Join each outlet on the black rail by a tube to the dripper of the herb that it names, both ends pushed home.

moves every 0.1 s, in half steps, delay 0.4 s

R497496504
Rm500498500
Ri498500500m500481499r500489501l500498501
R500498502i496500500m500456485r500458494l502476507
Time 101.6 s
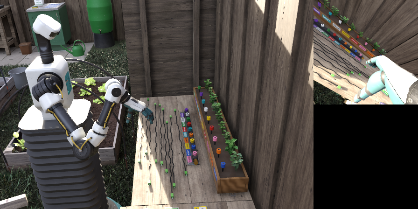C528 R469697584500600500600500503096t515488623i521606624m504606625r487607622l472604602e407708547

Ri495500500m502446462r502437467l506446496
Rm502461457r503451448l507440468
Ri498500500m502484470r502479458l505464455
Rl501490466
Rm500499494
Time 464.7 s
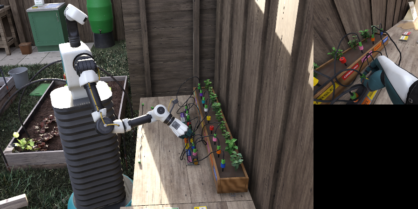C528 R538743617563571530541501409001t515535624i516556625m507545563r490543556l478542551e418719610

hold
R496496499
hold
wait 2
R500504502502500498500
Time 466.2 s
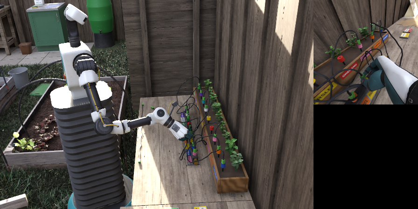C528 R537747617565570531541502409001t515535624i516556625m507545563r490543556l478542551e416719611

R490518498503516474500
R492518500501512474500
R494518499499500484500
R498516500499490494500
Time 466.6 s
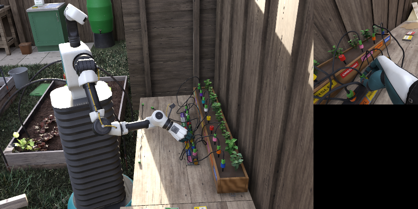C528 R537748616570564530543495410001t517535624i516556625m507545563r490543556l478542551e413720611

hold
R502512500500496502500
hold
hold
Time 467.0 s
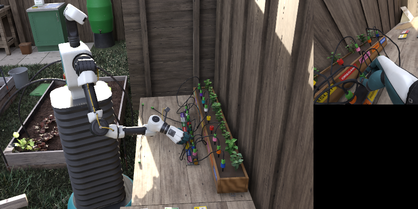C528 R536749616580553527538490408000t520535624i516556625m507545563r490543556l478542551e410721611

hold
hold
R500504502
R500498502t497519493i504480491m500500502r500499502l500499501
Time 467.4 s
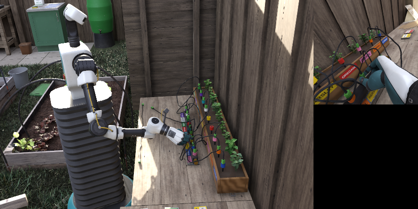C528 R536749616580552530541489409000t520535623i516556625m507545563r490543556l478542551e410721610

Rt496506498i501495497m500497504r500498506l501498505
R502498502t495496501i499505500m499499509l501497506
R502492502502500500500t495495501i499506500m499500508l500499506
R504486503506500501500t495495501i499506501r500500502l500500504
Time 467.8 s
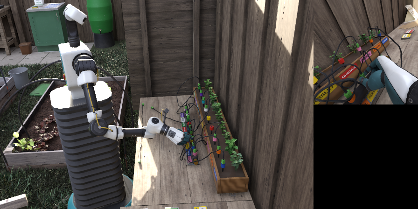C528 R536749616580553530541490409000t520535623i516556625m507545563r490543556l478542551e410720610

R505478503507500504500t497497500i500503500m500500502r500500502
R505474503509500504500m500500502r500500502
R505472503509500504500i500499500r500500502
R504478503509500504500r500500502
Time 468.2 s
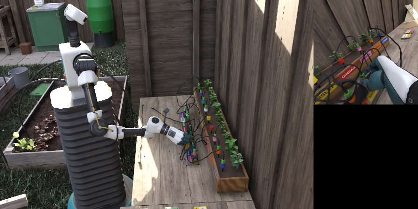C528 R536748616579553531541491409006t515531624i515562625m506543572r490541562l478539557e410720609

R502486502t501499500
Rt501500500r500499501
hold
Rt502500500
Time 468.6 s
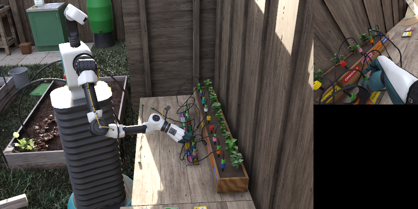C528 R537744616578553534541498409009t513530624i515563625m506544574r490541564l479539559e411718607

hold
Rt501504500i500494500
R498502502
Rt501504500i501494500
Rt500504500i501494500
Ri501494500
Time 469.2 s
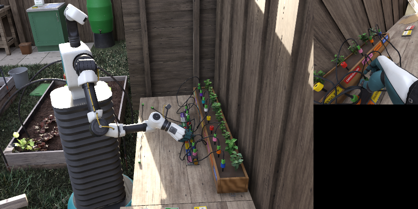C528 R537743616577553535541500409007t515531624i515562626m506544575r490540566l479539559e411718607

R500498502t500503500i501493499
Rt501504499i501493498
R499500504t501512496i502486495m500500497r500501498l500500499
R497502505t502520493i504479491r500500497l501500497
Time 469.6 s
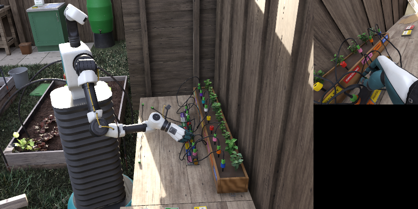C528 R537744616577553535541500409000t515536624i516555626m506544575r490540566l479539559e411718607

R497508505t502521492i504477490m500500497r500500497
R497510504i504478490m500500497r500500497l501501497
Rm500500497r500500497
Rm500500497r500500497l500500498
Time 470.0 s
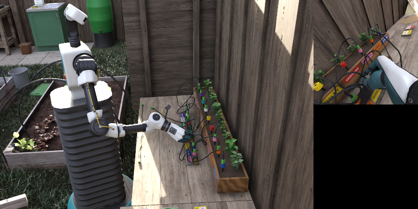C528 R537744616578553535541500409000t515536624i516553626m506544572r490540564l479539558e411718607

Rm500500497r500500497l500500498
hold
R498508500m500500497r500501498l500501498
R496516497
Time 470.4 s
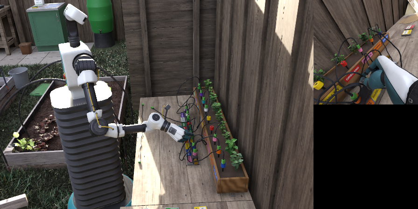C528 R537744617578552535541500409000t516537624i517553626m506544568r490540560l479540554e411719607

R497524493m500500497r499501498
R496530491
R494534489m500501498r500501499l500501499
R496534491
R498532491
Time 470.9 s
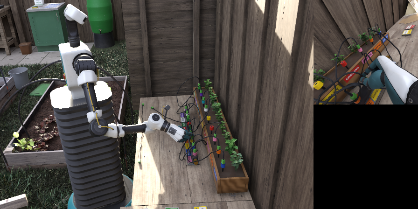C528 R536745616578552535542499409000t517537624i517552626m506544564r490541557l479541552e411718607

R497534493r499501499
hold
hold
R501520496
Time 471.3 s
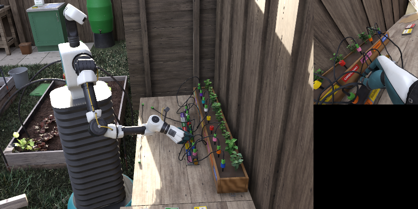C528 R536746616578551536542499409000t518536624i518552626m506545563r490542556l478542551e410718607

R504506501
R505498503
R507492506
R507488506
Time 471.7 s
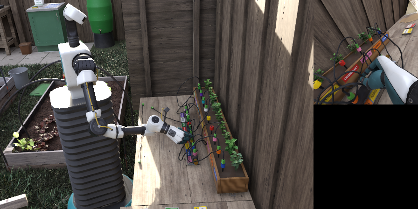C528 R536746616578551536542499409000t518536624i518552626m506545562r490542556l478542551e410718607

R505484507
R503484507
hold
hold
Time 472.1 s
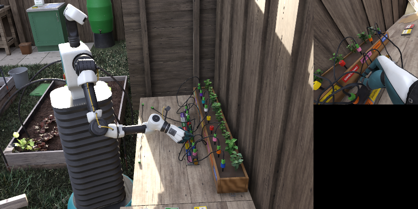C528 R537746616577553535541500409000t517536624i517552626m506545562r490542556l478542551e411719607

R503484507
R505482507
hold
hold
Rt503517494i503482492r500501500
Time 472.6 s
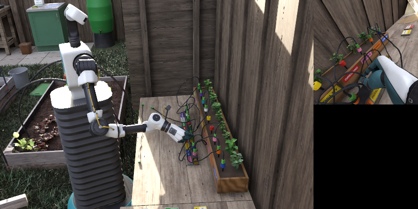C528 R537745616577554535541500409000t517537624i517552626m506545562r490542556l478542551e411719607

Rt502510497i501490496
Rt502507499i501493498m500500502r500500502l501499501
Rm500499504r500499503l501499503
R500492502t503508498m500499505r500499503
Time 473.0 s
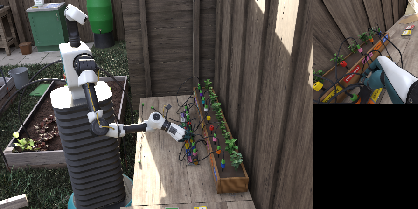C528 R537744617577553535541500409000t514538624i517550625m506545562r490542556l478542551e411719608

Ri502491497
R500496502t504505498i501496498m500500503r500499503l500500502
R499500504t503498499i499506500m500500505r500498504l500500503
Rt503495500i498511500m500500506r500499503l501499505
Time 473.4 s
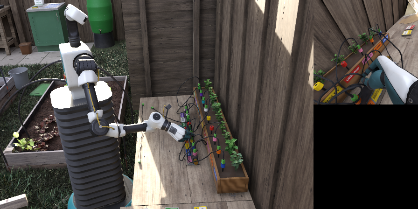C528 R537744616577553535541500409000t512537625i517551626m506544565r490542558l479541553e411718607

Rt503494500i498510499r500500502l501498503
R498498500t502494501i499507500r500500502l500499503
Rt502495500r500500502
R498498498t501497500i500501500r500500502l500500501
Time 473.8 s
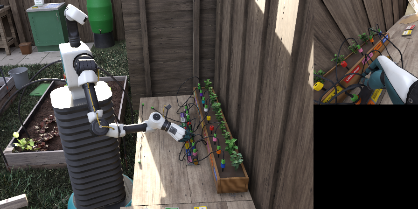C528 R537744617577553535541500409000t513536624i516555626m506544571r490540562l478541556e411719608

hold
R498496500
hold
hold
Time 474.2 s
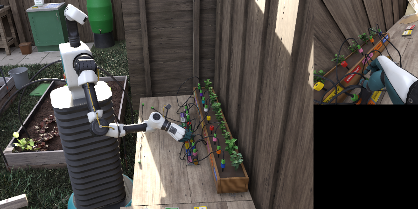C528 R537744616577553535541500409009t516529624i515563625m506544574r490540565l478539560e411718607

hold
R501496506t499504500i500497500
R500498510
Rt500504500i500496500
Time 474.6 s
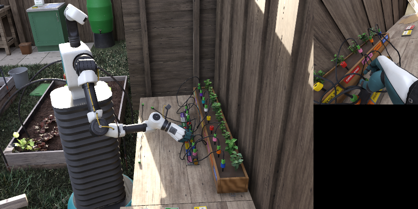C528 R537744616577553535541500409009t516529624i515563625m506544574r490540566l478539560e411718607

Rt500503500i500496500
Rt500503500i500496500
Rt500503500i500496500
Rt501503500i501496500
R498500502t501503500i501496500
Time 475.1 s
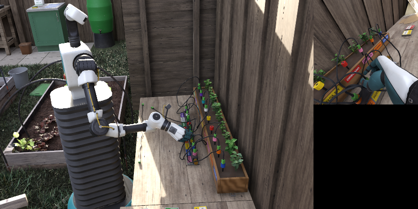C528 R537744617577553535541500409003t515534624i516559625m506544574r490540566l478539560e411719608

R496504499t501503501i501495500
R496508499t500499500i500495499
R498508500
Rt500509497i501491497m500500499r500500499l500500499
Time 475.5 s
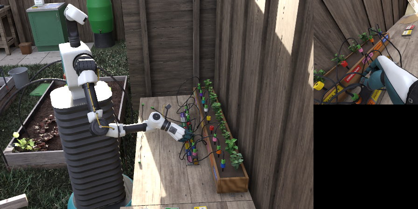C528 R537744617577553535541500409000t515537624i516555626m506544574r490540566l478539560e411719608

Rt500512497i502490497m500500497r500500498l501500497
Rt500513497i502489496r500500497
Rt500514496i502488495m500500497r500500497l501500497
Rt500513496m500500497r500500497
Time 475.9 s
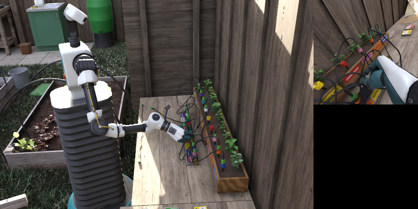C528 R536744617578552535541500409000t516536624i516553626m506544574r490540566l478539560e411718607

Rt499509497i501490497m500500497r500501498l500501498
R500508500
R499516496t500511497i502488496
R497524493t500510497i502491497
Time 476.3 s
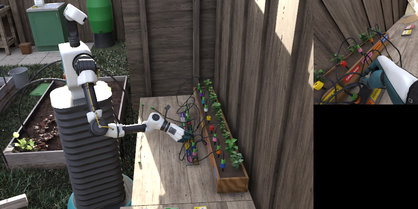C528 R536744617578552535541500409000t516538625i517554626m506544570r490540562l479539556e411718607

R496532491i501491497
R496536491t499511497m500500501
R498538491t497512496i501488496
R500532492t495514496i502488496m500500499
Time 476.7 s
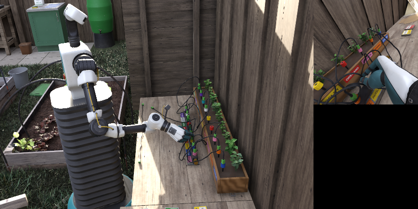C528 R536744616578552535542500409000t516537625i517553626m506544568r490541561l479540555e411718607

R499532494t495515495i502488495r500501499l500500499
Rt495517494i502487495
Rt495519494i502486494m500500499r500501498
R501530496
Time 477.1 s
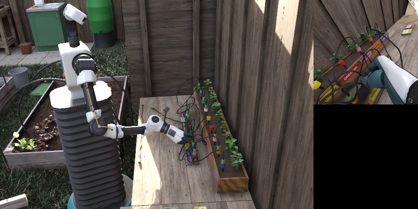C528 R536746615578551536542499409000t521536625i517551626m506544569r490541561l479540555e410718607

Rt494521493i500484493m500501498l500501499
Rt494522492i499483492r500500499l500501498
Rt493523492i498482492m500500498r500500498
R503528496t494524491i500480491m500500498
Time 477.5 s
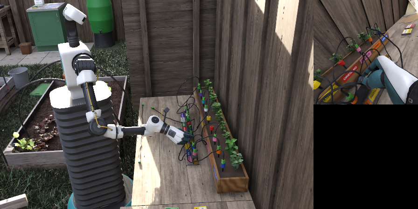C528 R535747615578551536542499409000t523535625i520551626m506544567r490542559l478540554e410718607

R501536494
R501540494t495525491i502480491r499501499l500501499
R501544494
R501546494t496527490i503480491m500500499
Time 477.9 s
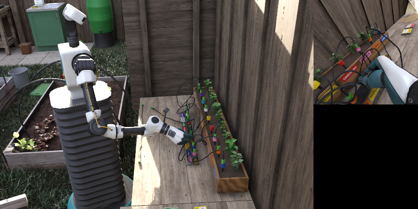C528 R536747615578551536542499409000t522535625i519550625m506544565r490542558l478541552e410718607

R503546495
hold
hold
hold
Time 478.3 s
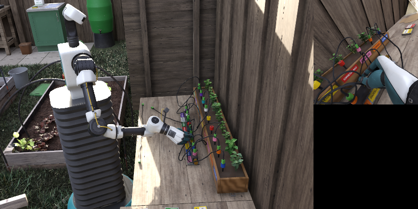C528 R536747615579550536542498409000t522535626i518549625m506545564r490543556l478542551e411718607

R505542497
R506538499
R508534500
R510530500
hold
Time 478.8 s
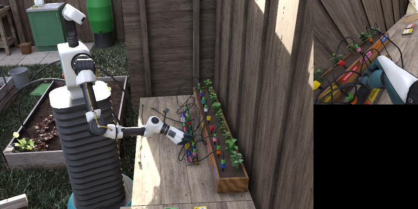C528 R536747615579550536542498409000t522535626i518549625m506545563r489543556l478542551e411719607

R510532500
R508532500
hold
hold
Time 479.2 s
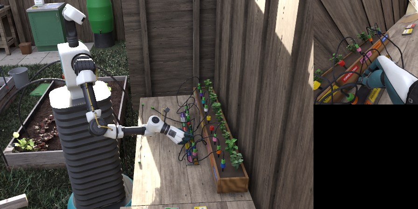C528 R536747615578551536542499409000t522534626i518548625m506545563r489543556l478542551e411719608

R506536499
R505538497
R505542497
R505544497
R505546497
hold
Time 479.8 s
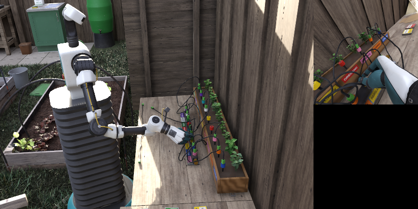C528 R536747615578551536542499409000t522534626i518548625m506545563r489543556l478542551e411719608

hold
hold
hold
R505544495
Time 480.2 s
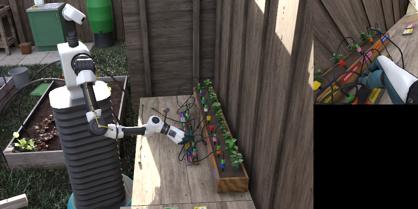C528 R536747615579550536543499409000t522534626i518548625m506545563r489543556l478542551e412719608

hold
R505542495
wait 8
R505544495
hold
R506544493
hold
hold
hold
hold
hold
hold
R504544493
hold
hold
hold
hold
hold
hold
R504544491
hold
hold
hold
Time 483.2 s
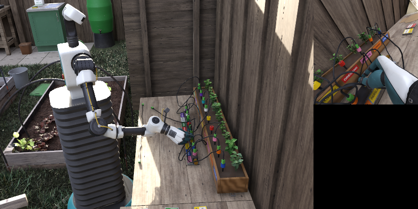C528 R537747615579550536543499410000t522533626i518547624m506545563r489543556l478542551e411719608

hold
R506544491
hold
hold
R504544491
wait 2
R507528495
R510514500
R514498503
R513486507
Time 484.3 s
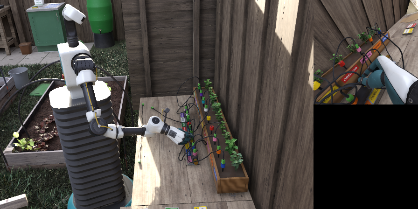C528 R537747615579550537543499410000t522533626i518547624m506545563r489543556l478542551e411718607

R513486507
R511488506
hold
hold
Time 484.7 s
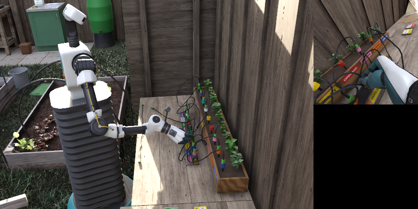C528 R537746615577553535541500409000t518533626i517547624m506545563r489543556l478542551e412718607

R505494505t499526492i502486494
R501496504t499519494i502493497m500500503r500499502l501499501
R502496502t498506497i499505500m500499506r501498506l501498505
Rt497497498i497513500m500499510r500498508l501498506
R504494503t497495498i497514500m500499508r500500504l500499503
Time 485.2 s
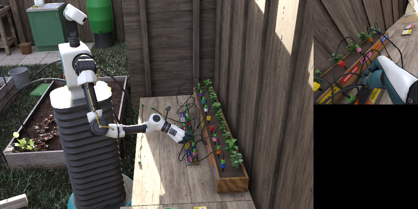C528 R537746615577553535541500409000t518533626i517547624m506545563r489543556l478542551e411718607

R503494505t498495499i498511500m500500502r500500502l500500502
R500490508i499504500m500500502r500500502l500500502
R500488512t499498500
R500488512
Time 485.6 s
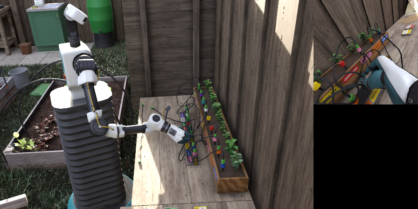C528 R537745615577553535541500409002t516533625i517556625m506543571r490541563l479540557e411718607

R502490511r500499501l501500501
R501492506
Rl500499501
Rt501500501
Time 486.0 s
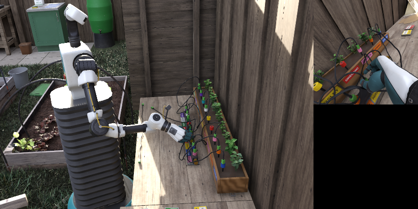C528 R537744616577553535541500409009t514530624i515563625m506543574r490541565l478540559e411718607

hold
hold
R500504500t501506500i500497501
R498508500
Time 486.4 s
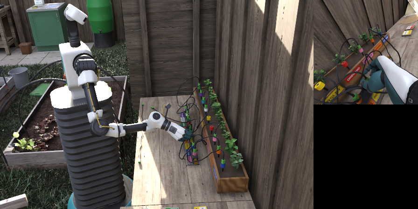C528 R537743617577553535541500409009t514530625i515563625m506543574r490540566l478539560e411719608

R498506500t500506500i500495500
Rt500505500i500493500
R500498502t500505500i501494500
Rt501505500i501494500
R500500502t501504498i501494498
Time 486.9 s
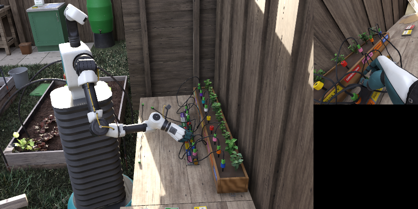C528 R537745617577553535541500409001t515536625i515560626m506543574r490540566l478539560e411719608

Rt501514496i502485495m500500498r500501498l501501498
R498506502t502522492i504478491m500500497r500500497
R496510501t502523491i504476490m500500497r500500497l501501497
Rm500500497r500500497
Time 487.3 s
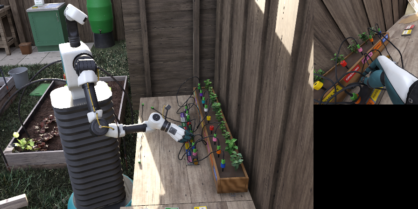C528 R537745617577553535541500409000t515538625i516556627m506543574r490540566l478539560e411719608

Rm500500497r500500497l500500498
Rm500500497r500500497l500500498
Rm500500497r500500497l500500498
hold
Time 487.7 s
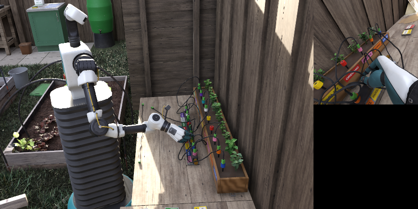C528 R536745617578552535541500409000t516539625i518555627m506543571r490540563l479540557e411719608

R498512498m500500497r500501497l500501498
R497520495
R495528493m500500497l500501498
R494534491
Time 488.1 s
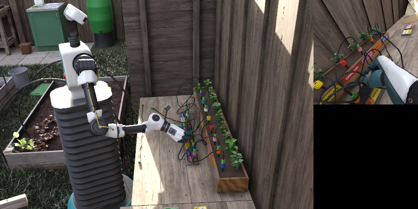C528 R536745617578552535541500409000t516539625i518555627m506543567r490540559l479540554e411719608

R496536491t499522491m500501498r500501499l500501498
R496538491
R496538491
R498538489m500501500r499501499
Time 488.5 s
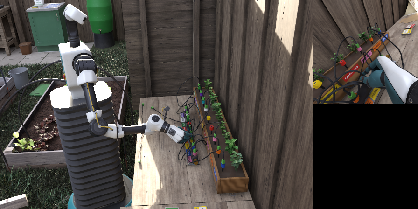C528 R536746616578551536542499409000t520540625i518555627m506543564r490541557l478541552e410719608

R498538491
hold
hold
R496540489
